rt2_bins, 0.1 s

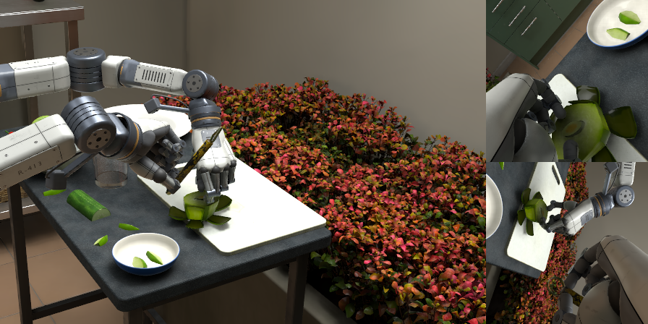R 576 -12 205, 69 25 -68, -34 94 0, 0, tips 18 35 106, 19 55 108, 7 45 62, -10 43 56, -22 42 51. L 554 233 53, 0 2 -100, -49 87 2, 16, tips 17 -25 106, 17 -69 107, 6 -44 74, -10 -40 66, -21 -39 59. Camera 863 -1000 722, -17 89 -42, 98 21 5

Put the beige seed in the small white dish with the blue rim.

0 128 128 128 128 128 128 255 128 128 128 128 128 128 128 128 128 128 128 128 128 128 128 128 128 127 128 128 128 214 128 128 128 128 128 128 128 128 128 128 128 128 128 128 128
